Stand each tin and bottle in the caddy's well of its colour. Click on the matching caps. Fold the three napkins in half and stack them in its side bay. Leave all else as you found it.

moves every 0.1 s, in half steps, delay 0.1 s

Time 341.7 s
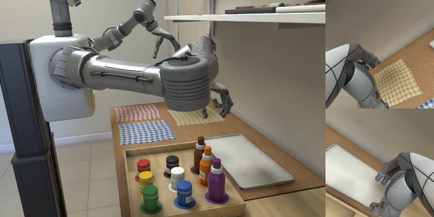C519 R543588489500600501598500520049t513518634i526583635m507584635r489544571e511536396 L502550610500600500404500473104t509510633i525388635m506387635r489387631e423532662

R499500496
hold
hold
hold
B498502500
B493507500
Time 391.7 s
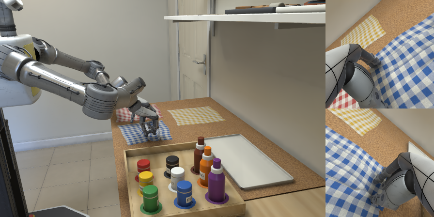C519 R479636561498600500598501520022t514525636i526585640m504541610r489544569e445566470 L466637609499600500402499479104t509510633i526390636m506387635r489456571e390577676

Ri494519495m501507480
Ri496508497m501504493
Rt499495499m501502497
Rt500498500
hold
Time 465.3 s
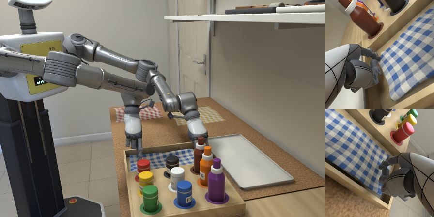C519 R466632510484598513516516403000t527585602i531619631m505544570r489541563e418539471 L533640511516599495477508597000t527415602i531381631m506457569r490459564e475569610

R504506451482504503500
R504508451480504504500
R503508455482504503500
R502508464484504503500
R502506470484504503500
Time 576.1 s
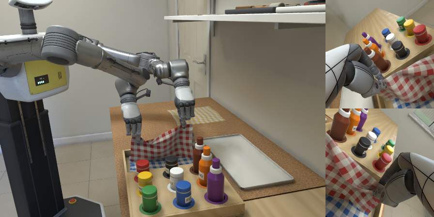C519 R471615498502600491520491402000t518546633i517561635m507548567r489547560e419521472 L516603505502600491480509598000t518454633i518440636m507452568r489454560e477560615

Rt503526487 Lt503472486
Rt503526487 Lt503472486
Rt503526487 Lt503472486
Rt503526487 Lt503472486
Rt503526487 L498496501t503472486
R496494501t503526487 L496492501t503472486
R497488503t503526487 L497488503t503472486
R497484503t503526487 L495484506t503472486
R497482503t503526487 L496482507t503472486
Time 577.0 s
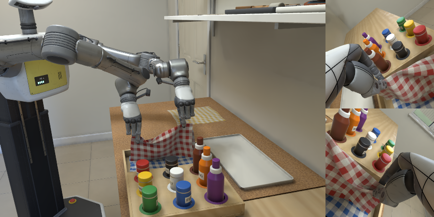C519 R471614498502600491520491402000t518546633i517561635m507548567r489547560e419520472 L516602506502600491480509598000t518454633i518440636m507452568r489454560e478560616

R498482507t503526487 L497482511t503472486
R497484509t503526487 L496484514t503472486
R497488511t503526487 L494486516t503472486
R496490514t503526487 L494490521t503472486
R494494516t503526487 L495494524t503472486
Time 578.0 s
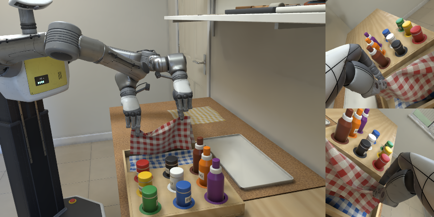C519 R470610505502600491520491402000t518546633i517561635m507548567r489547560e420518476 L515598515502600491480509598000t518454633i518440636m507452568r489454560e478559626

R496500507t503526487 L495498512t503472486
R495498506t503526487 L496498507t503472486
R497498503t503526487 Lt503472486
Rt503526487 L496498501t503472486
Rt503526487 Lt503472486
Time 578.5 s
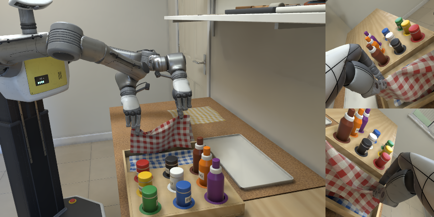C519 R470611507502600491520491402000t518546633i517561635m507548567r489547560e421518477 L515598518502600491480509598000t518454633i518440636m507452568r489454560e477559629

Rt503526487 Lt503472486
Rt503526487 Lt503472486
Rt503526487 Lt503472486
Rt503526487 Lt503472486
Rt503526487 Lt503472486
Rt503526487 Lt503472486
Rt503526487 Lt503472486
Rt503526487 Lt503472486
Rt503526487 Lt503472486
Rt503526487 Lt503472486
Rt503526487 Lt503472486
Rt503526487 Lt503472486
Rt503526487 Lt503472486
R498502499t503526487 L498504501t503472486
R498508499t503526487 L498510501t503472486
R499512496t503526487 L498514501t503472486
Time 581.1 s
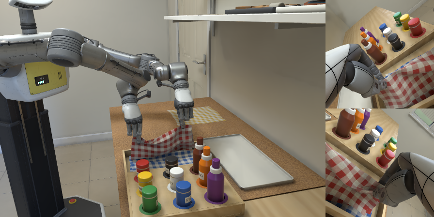C519 R471618503502600491520491402000t518546633i517561635m507548567r489547560e421523476 L516608514501600491480509598000t518454633i518440636m507452568r489454560e476564624

Rt503526487 Lt503472486
R498498501t503526487 Lt503472486
Rt503526487 Lt503472486
Rt503526487 Lt503472486
Rt503526487 Lt503472486
Rt503526487 Lt503472486
Rt503526487 Lt503472486
Rt503526487 Lt503472486
Rt503526487 Lt503472486
Rt503526487 Lt503472486
Rt503526487 Lt503472486
Rt503526487 Lt503472486
Rt503526487 Lt503472486
Rt503526487 Lt503472486
Rt503526487 Lt503472486
Rt503526487 Lt503472486
Rt503526487 Lt503472486
Rt503526487 Lt503472486
Rt503526487 Lt503472486
Rt503526487 Lt503472486
Rt503526487 Lt503472486
Rt503526487 Lt503472486
Rt503526487 Lt503472486
Rt503526487 Lt503472486
Rt503526487 Lt503472486
Rt503526487 Lt503472486
Rt503526487 Lt503472486
Rt503526487 Lt503472486
Rt503526487 Lt503472486
Rt503526487 Lt503472486
Rt503526487 Lt503472486
Rt503526487 Lt503472486
Rt503526487 Lt503472486
Rt503526487 Lt503472486
Rt503526487 Lt503472486
Rt503526487 Lt503472486
Rt503526487 Lt503472486
Rt503526487 Lt503472486
Rt503526487 Lt503472486
Rt503526487 Lt503472486
Rt503526487 Lt503472486
Rt503526487 Lt503472486
Rt503526487 Lt503472486
Rt503526487 Lt503472486
Rt503526487 Lt503472486
Rt503526487 Lt503472486
Rt503526487 Lt503471486
Rt503526487 Lt503471486
Rt503526487 Lt503472486
Rt503526487 Lt503472486
Rt503526487 Lt503472486
Rt503526487 Lt503472486
Rt503526487 Lt503472486
Rt503526487 Lt503472486
Rt503526487 Lt503472486
Rt503526487 Lt503472486
Rt503526487 Lt503472486
Rt503526487 Lt503472486
Rt503526487 Lt503472486
Rt503526487 Lt503472486
Rt503526487 Lt503472486
R497500497t503526487 L497500497t503472486
R498502494t503526487 L498504494t503472486
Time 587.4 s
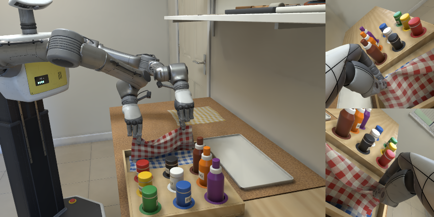C519 R471618503502600491520491402000t518546633i517561635m507548567r489547560e421523476 L516608513502600491480509598000t518454633i518440636m507452568r489454560e476564623

R500504492t503526487 L499506488t503472486
R499506488t503526487 L501510483t503472486
R500508485t503526487 L502514479t503472486
R501510481t503526487 L503518474t503472486
R500512479t503526487 L502518470t503472486
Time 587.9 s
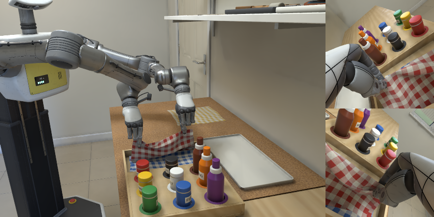C519 R472620500502600491520491402000t518546633i517561635m507548567r489547560e421524474 L517612509501600491481509598000t518454633i518440636m507452568r489454560e476565619

R500514479t503526487 L501520468t503472486
R500514479t503526487 L503522468t503472486
R500512479t503526487 L504524470t503472486
R500512479t503526487 L504522470499500498500t503472486
R501512481498502499500t503526487 L502522470497500497500t503472486
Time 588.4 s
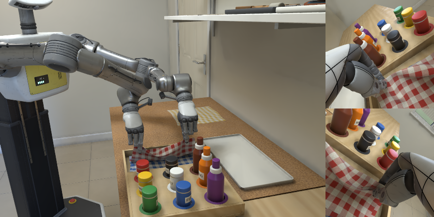C519 R473624494502600491520491402000t518546633i517561635m507548567r489547560e420527472 L519618501501600491481509598000t518454633i518440636m507452568r489454560e475567610

R501514483496500499500t503526487 L502524470495500497500t503472486
R501514483496500499500t503526487 L502526472495500497500t503472486
R501512483496500499500t503526487 L502524472496500499500t503472486
R501512483495500497500t503526487 L501524475496500499500t503472486
R502510485495500497500t503526487 L502520479495500497500t503472486
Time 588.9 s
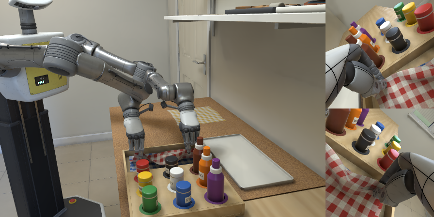C519 R474628489502599488519487403000t518546633i517561635m507548567r489547560e420529471 L520625493502599488481512597000t518454633i518440636m507452568r489454560e472571601

R500508487t503526487 L501518483t503472486
R500504492498500499500t503526487 L500512487498498499500t503472486
R498504492t503526487 L499508490498498499500t503472486
R497502497498500501500t503526487 L498504494498500499500t503472486
R498500499t503526487 Lt503472486
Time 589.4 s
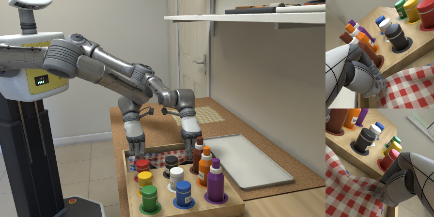C519 R474630486503599485519485403000t518546633i517561635m507548567r489547560e420531471 L521630489503599485481515597000t518454633i518440636m507452568r489454560e470573595

Rt503526487 Lt503472486
Rt503526487 Lt503472486
Rt503526487 Lt503472486
Rt503526487 Lt503472486
Rt503526487 Lt503472486
Rt503526487 L497498503t503472486
Rt503526487 Lt503472486
Rt503526487 Lt503472486
Rt503526487 L496496501t503472486
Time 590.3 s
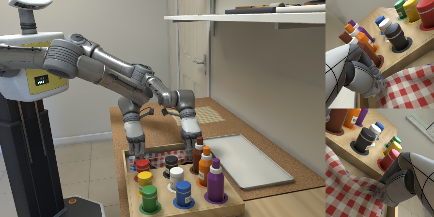C519 R474631486503599485519485403000t518546633i517561635m507548567r489547560e420531472 L521630489503599485481515597000t518454633i518440636m507452568r489454560e470573595

Rt503526487 Lt503472486
Rt503526487 Lt503472486
Rt503526487 Lt503472486
Rt503526487 Lt503472486
Rt503526487 Lt503472486
Rt503526487 Lt503472486
Rt503526487 Lt503472486
Rt503526487 Lt503472486
Rt503526487 Lt503472486
Rt503526487 Lt503472486
Rt503526487 Lt503472486
Rt503526487 Lt503472486
Rt503526487 Lt503472486
Rt503526487 Lt503472486
Rt503526487 Lt503472486
Rt503526487 Lt503472486
Rt503526487 Lt503472486
Rt503526487 Lt503472486
Rt503526487 Lt503472486
Rt503526487 Lt503472486
Rt503526487 Lt503472486
Rt503526487 Lt503472486
Rt503526487 Lt503472486
R497496503t503526487 L495494504t503472486
R497494505t503526487 L494490508t503472486e505492503
R497490509t503526487 L494484514t503472486
R495488512502500499500t503526487 L495478518502500499500t503472486
R494486514t503526487 L492474523502500501500t503472486
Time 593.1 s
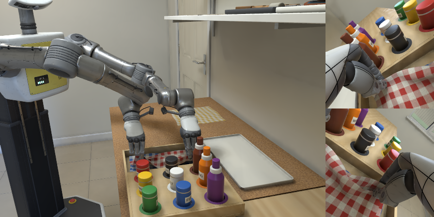C519 R474630487503599485519485403000t518546633i517561635m507548567r489547560e420530472 L521628490503599485481516597000t518454633i518440636m507452568r489454560e471572598

R494482516502500499500t503526487 L491470528502500501500t503472486
R493480519502500501500t503526487 L490468530502500501500t503472486
R494480521502500501500t503526487 L490466530502500501500t503472486
R494482521502500501500t503526487 L490466530502500501500t503472486
R493482519502500501500t503526487 L490464530502500501500t503472486
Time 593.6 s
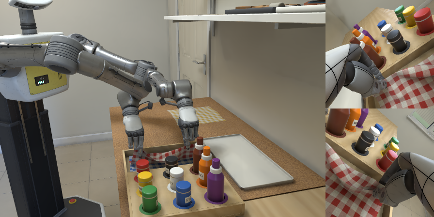C519 R473626492503599487519487403000t518546633i517561635m507548567r489547560e420528473 L519621497503599487481513597000t518454633i518440636m507452568r489454560e474570607

R494480516504500501500t503526487 L491464532504500501500t503472486
R494480516t503526487 L489464533t503472486
R494482516t503526487 L489464533502500501500t503472486
R493482519502500501500t503526487 L491462532503500503500t503472486
R494484516504500501500t503526487 L489466533505500503500t503472486
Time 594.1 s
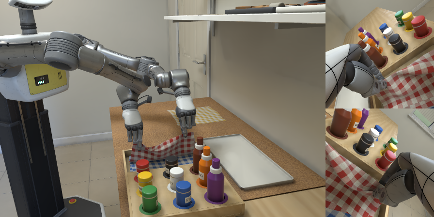C519 R472621497502599489520489403000t518546633i517561635m507548567r489547560e420525473 L517612506503599489481511597000t518454633i518440636m507452568r489454560e476566616

R496484514t503526487 L487472533t503472486
R495486512t503526487 L489482533t503472486
R495488512t503526487 L491490532t503472486
R495492510t503526487 L491494526t503472486
Rt503526487 L493496519t503472486
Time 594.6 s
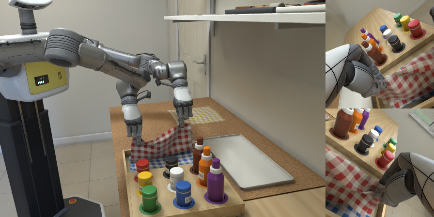C519 R471618501502600491520491402000t518546633i517561635m507548567r489547560e420523474 L515606515502600491480509598000t518454633i518440636m507452568r489454560e477563625

R497498503t503526487 L493498511t503472486
Rt503526487 Lt503472486
Rt503526487 Lt503472486
R498498499t503526487 Lt503472486
Rt503526487 Lt503472486
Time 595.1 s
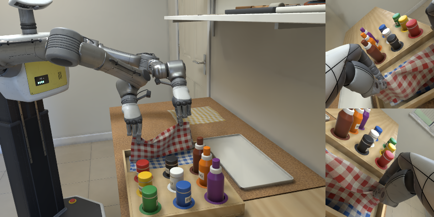C519 R471617502502600491520491402000t518546633i517561635m507548567r489547560e421522475 L514606517502600491480509598000t518454633i518440636m507452568r489454560e476563628

Rt503526487 Lt503472486
Rt503526487 L498498499t503472486
Rt503526487 L497498497t503472486
Rt503526487 Lt503472486
Rt503526487 Lt503472486
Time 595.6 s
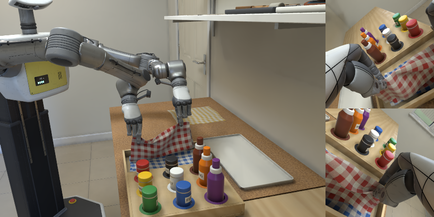C519 R471617502502600491520491402000t518546633i517561635m507548567r489547560e421522475 L514606517501600491480509598000t518454633i518440636m507452568r489454560e476563628

Rt503526487 Lt503472486
Rt503526487 Lt503472486
Rt503526487 Lt503472486
R498500499t503526487 L497502503t503472486
R498502499t503526487 L497510505t503472486
R497504497t503526487 L495516506t503472486e500502500
R498506494t503526487 L495520504t503472486
R498508492t503526487 L497520497t503472486
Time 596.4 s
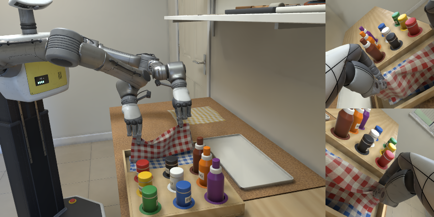C519 R471618501502600491520491402000t518546633i517561635m507548567r489547560e421523475 L514608518501600491480509598000t518454633i518440636m507452568r489454560e476564628

R497510490t503526487 L500518487t503472486
R499510488t503526487 L502516479t503472486
R500510485t503526487 L501516475t503472486
R500508485t503526487 L501518475t503472486
R500508485t503526487 L501518477t503472486
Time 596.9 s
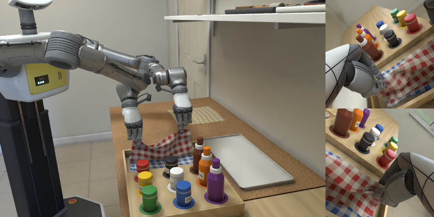C519 R471621499502600491520491402000t518546633i517561635m507548567r489547560e420525474 L515614515501600491480509598000t518454633i518440636m507452568r489454560e476566625

R500510485t503526487 L503518476t503472486
R500510485t503526487 L503516476t503472486
R500510485t503526487 L501518477t503472486
R498510486t503526487 L501518477t503472486
R499510488t503526487 L501518477499500498500t503472486
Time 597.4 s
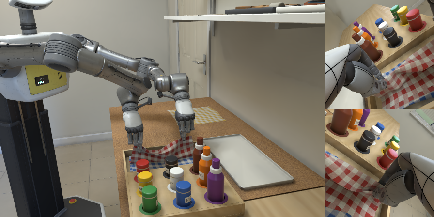C519 R472624495502600491520491402000t518546633i517561635m507548567r489547560e420527472 L516619508501600491481509598000t518454633i518440636m507452568r489454560e475568617

R500510487t503526487 L502516479t503472486
R500510485498500499500t503526487 L503516480498500499500t503472486
R499510484t503526487 L503518480t503472486
R500510485498500499500t503526487 L501518481498500499500t503472486
R500510485498502499500t503526487 L501518481497500497500t503472486
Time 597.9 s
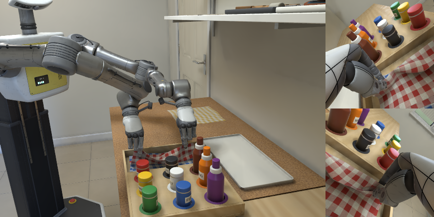C519 R473627491502599490520490402000t518546633i517561635m507548567r489547560e419528471 L518624503501600490481510598000t518454633i518440636m507452568r489454560e474571611

R500512485496500499500t503526487 L501518481495500497500t503472486
R502512485496500499500t503526487 L503516480t503472486
R502510485496500499500t503526487 L501516481496500499500t503472486
R499510484t503526487 L501516481t503472486
R498510486498500499500t503526487 L499514484498500499500t503472486
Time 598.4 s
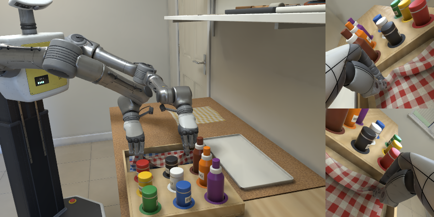C519 R474631487503599487519487403000t518546633i517561635m507548567r489547560e419531471 L519629497502599487481513597000t518454633i518440636m507452568r489454560e472573605

R499510488498500499500t503526487 L500512485498500499500t503472486
R500506492498500499500t503526487 L501508489t503472486
R500504494t503526487 L500506492498498499500t503472486
Rt503526487 Lt503472486
Rt503526487 L496500499t503472486
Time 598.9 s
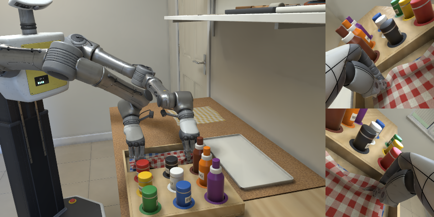C519 R474633484503599485519485403000t518546633i517561635m507548567r489547560e419533471 L520633493503599485481515597000t518454633i518440636m507452568r489454560e470575600

Rt503526487 Lt503472486
Rt503526487 Lt503472486
Rt503526487 Lt503472486
Rt502524489i505473487m500500501 Lt503474487i506530484r500500501
Rt501512495i503483494m500500502r500498504 Lt501485494i503519492m500499503r500501504
Rt499498500i500497499m500499507r500497507 Lt500500499i501505498m500503507r500500507
Rt498491502i499503501m499499511r500498506 Lt499506501i500498500m499502511r500502509
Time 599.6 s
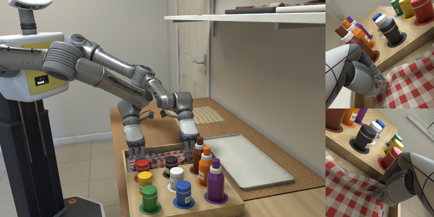C519 R474633484503599485519485403000t518546633i518561635m507548569r489545562e419533471 L520633493503599485480515597000t518454633i517440636m507451570r489454563e470575600

Rt498491502r500499506 Lt499507501r500502507
Ri499504501r500499505 Lt499506501
Rt499496500i499503500m500500502 Lt499505501i499497500m500499502
R498498499i500503500r500500502 Li499497500
R499498496498500501500t500499500i500501500 Lt500502500
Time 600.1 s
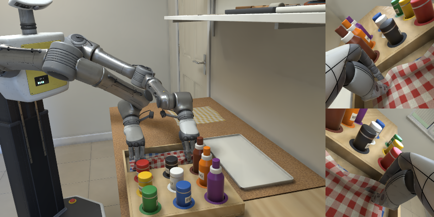C519 R474633484503599485519485403004t516536634i517564636m507547580r489543571e419533471 L520633493503599485480515597001t516463635i517437636m506453580r489457571e470575600

R498498494t500498500i500503500 L498496501498502501500t500503500i500496500
R500496494498500499500 L498494499498502499500t500501500i500498500
R500492492 L497494497498500499500t500503500i500496500
R499490490498500499500 L497492497
R499490488496500499500 L497490497496500499500
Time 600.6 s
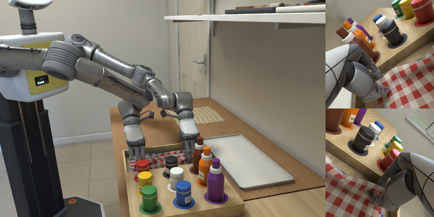C519 R475632482504599483519483403007t516534634i517567636m507547580r489543572e419532470 L520633493503599483481517597007t516466635i517433635m507453580r489457571e470575600

R500488487496500499500 L498486494i499499500
R500486487496500499500 L498484494496500499500
R500482487496500499500 L498480494496500499500
R499480490496500499500 L497480497493500498500
R498476492494500500500t500499500 L498476499t500501500i500499500
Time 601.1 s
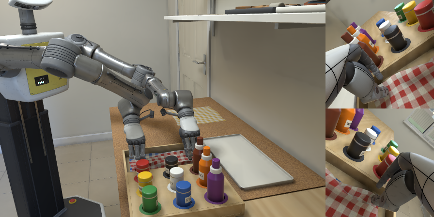C519 R475629479504598480519479404007t516534634i517567636m507547580r489543572e419530470 L520629491504598480481521596008t516467635i516432635m507453580r489457571e470575601

R498474494494500500500 L498474501496500499500
R499472498496500499500t499498500i499503500 L496468501496500499500t500502500i500497500
R498468501t499497500 L495466504
R497464503t500498500 L495464506t500502500
R497464505t500497500i500503500 L496464507t500503500i500497500
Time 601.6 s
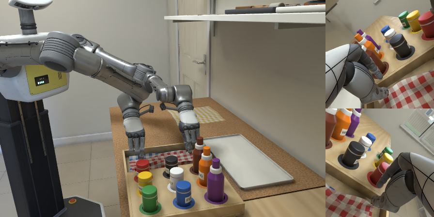C519 R475622478505597476519476405011t515531634i516569636m507547580r489543572e419525470 L520622491505597476481524595011t515469635i517430635m507453580r489457571e471574604

R496466507 L496464507
R496466507t500496500i500505500 L496464507t499503500i499496500
R496468507 L496468507
R497474505 L495474506e507482502
R497480505 L495480504i500499500
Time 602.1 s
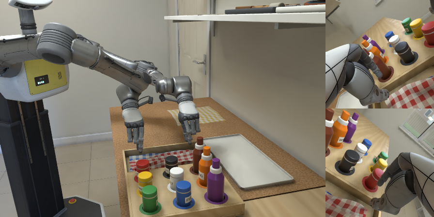C519 R475614479505597476519476405018t515527634i517574636m507547580r489543572e418519469 L520614493505597476481524595017t515473635i516426635m507453580r489457571e473571607

R497486503 L497486503
L497492503
hold
hold
R498498501
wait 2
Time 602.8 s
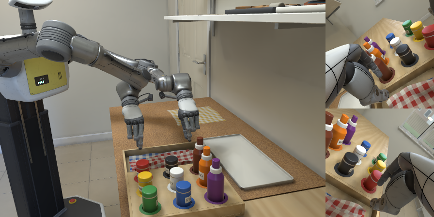C519 R475611480505597476519476405018t515527634i517575636m507547580r489543572e417517469 L520611493505597476481524595018t515473635i516426635m507453580r489456571e474568608

hold
B500500505
B500500516
B500500529
B500500540
B500500551
B500500560
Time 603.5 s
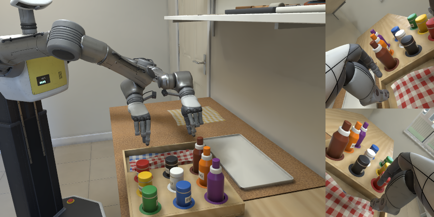C519 R482611490506597477526476407018t515527634i517575636m507547580r489543572e425517476 L525611507507597477474524594018t515473635i516426635m507453580r489456571e471568618

B500500568
B500500574
B500500578
B500500579
B500500579
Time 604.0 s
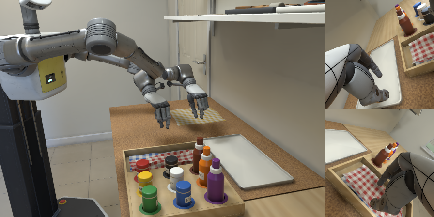C519 R499611529512597479549476416018t515527634i517575636m507547580r489543572e448517500 L537611556512597479452524584018t515473635i516426635m507453580r489456571e457568650

B500500577
B500500572
B500500565
B500500557
B500500548
